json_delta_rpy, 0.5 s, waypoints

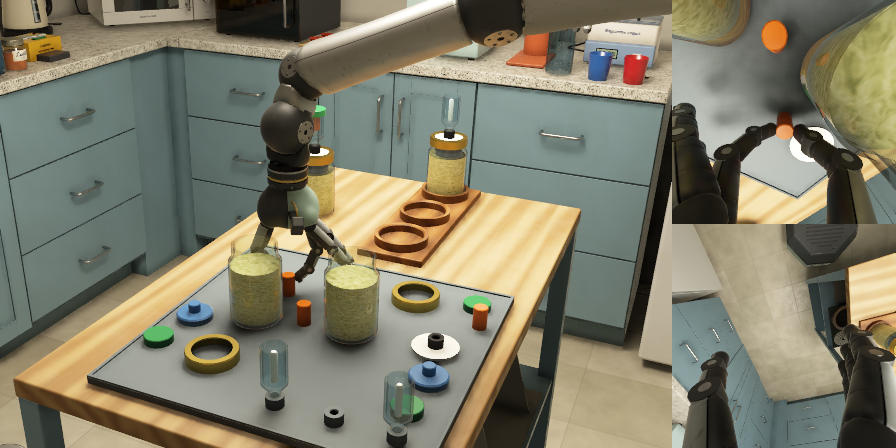R 492 -321 333, 0 0 -100, 0 100 0, 126, tips 0 -75 145, 23 74 147, 0 74 147, -23 74 147. L 604 554 48, 1 -1 -100, 72 70 0, 17, tips 0 19 145, 23 -97 134, 0 -15 147, -23 -96 134. Base. Camera -106 1401 615, 54 -74 -40, -80 -60 1

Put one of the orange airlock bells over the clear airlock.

{"right": {"position": {"x": -0.1, "y": 0.1, "z": 0.1}, "rotation": {"roll": 0.0, "pitch": -0.1, "yaw": 0.0}}, "left": {"position": {"x": -0.7, "y": -2.2, "z": 0.6}, "grip": 0.02, "thumb": {"thumb_x": 0.0, "thumb_y": -5.6, "thumb_z": -1.8}, "index": {"index_x": 0.0, "index_y": 8.4, "index_z": 6.0}, "middle": {"middle_x": 0.0, "middle_y": 6.8, "middle_z": -2.3}, "ring": {"ring_x": 0.0, "ring_y": 3.7, "ring_z": 2.3}}, "base": {"forward": -0.1, "left": 0.1, "turn_left": 0.0}}
